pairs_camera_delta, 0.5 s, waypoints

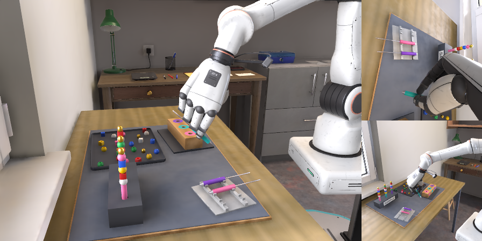R 58 27 861, -19 71 68, -38 58 -72, 0, tips 21 55 176, 23 80 178, 9 62 95, -14 59 84, -31 58 76. Base. Camera 427, 0 -94 -33

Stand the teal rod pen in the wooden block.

position x=-24 y=-49 z=+98 rotation rx=+10.5 ry=+9.4 rz=+30.7 thumb thumb_x=+1 thumb_y=+5 thumb_z=-2 index index_x=+1 index_y=-6 index_z=-2 middle middle_x=+0 middle_y=+0 middle_z=+0 ring ring_x=+0 ring_y=+0 ring_z=+0 little little_x=+1 little_y=+0 little_z=+0 | base forward=+0 left=+0 turn_left=+0.0
